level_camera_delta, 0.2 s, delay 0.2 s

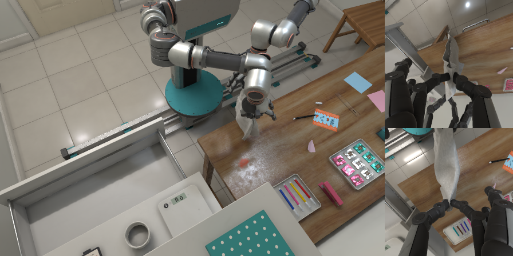R 242 882 552, 16 98 14, 98 -17 8, 0, tips 0 -6 145, 23 77 145, 0 10 146, -23 77 145. L 237 880 684, -8 94 -33, 99 10 3, 0, tips 0 11 143, 23 -78 145, 0 -3 141, -23 -77 145. Base. Camera 1857, 1 87 49, 100 -1 0

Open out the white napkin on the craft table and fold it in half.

R470495526507529507500t500518490i500499501m500472485r500499501 L500496527499526487500t500470481i500500500m500537471r500500500 B500500500
